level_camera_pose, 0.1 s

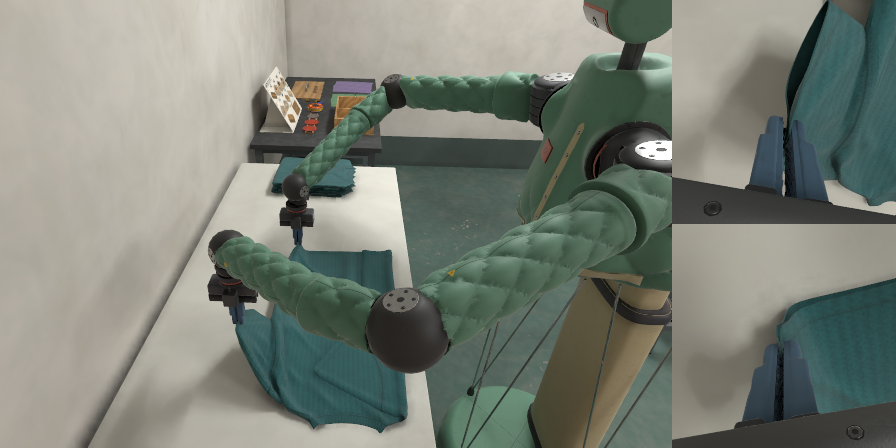R -121 876 1269, 0 100 0, 100 0 -5, 3. L -232 787 804, 0 100 0, 100 0 -5, 4. Base. Camera 936, 1 54 84, 100 -1 0
R470719567500600500600500495003 L442697451500600500600500495004 B500500500

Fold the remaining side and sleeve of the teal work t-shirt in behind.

R472717567501600500600499495000 L449690450500600500600500495000
